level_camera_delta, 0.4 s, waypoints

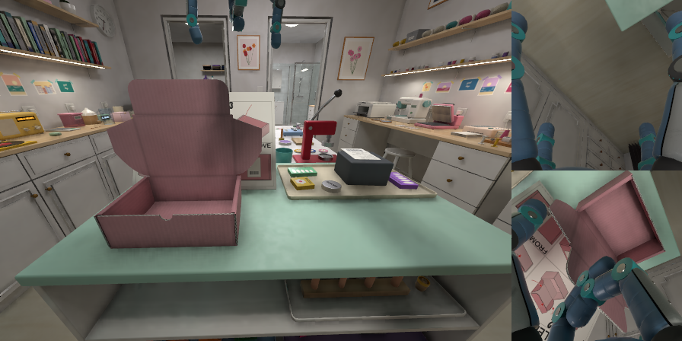R -26 -77 313, 0 100 1, -97 0 -25, 103, tips 0 -58 123, -17 0 79, 0 59 123, 10 0 104. L -417 -41 240, 0 100 0, 97 0 24, 126, tips 0 73 123, 73 0 123, 0 -73 123, -73 0 123. Base. Head -14 24. Camera 260, 0 41 91, 100 0 0

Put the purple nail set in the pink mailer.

R506502502500503500499t500500500i500500501m500500500r501500499 L499503501500498499499t500493500i493500500m500507500r507500500 B500500499
